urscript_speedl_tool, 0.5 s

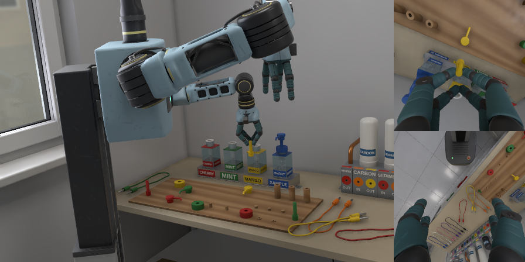R 195 225 1285, 0 100 0, -8 0 100, 112, tips 19 -66 131, 19 66 131, -19 66 131, -19 -66 131. L 159 481 1764, 6 99 15, -98 3 20, 7, tips 19 11 130, 19 -12 131, -19 -6 130, -19 6 130. Base. Camera 1482, -2 24 97, 100 8 0

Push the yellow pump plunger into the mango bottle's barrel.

speedl(in_tool([0.000, 0.001, 0.000, 0.00, 0.00, 0.00]), a=5) # right
rq_move(0) # right
set_thumb([0.000, 0.000, 0.000]) # right
set_index([0.000, 0.000, 0.000]) # right
set_middle([0.000, 0.000, 0.000]) # right
set_ring([0.000, 0.000, 0.000]) # right
speedl(in_tool([-0.167, -0.016, 0.012, 0.03, -0.17, 0.01]), a=5) # left
rq_move(255) # left
set_thumb([0.000, 0.000, 0.000]) # left
set_index([0.000, 0.000, 0.000]) # left
set_middle([0.000, 0.000, 0.000]) # left
set_ring([0.000, 0.000, 0.000]) # left
set_base([0.000, 0.000, 0.000])
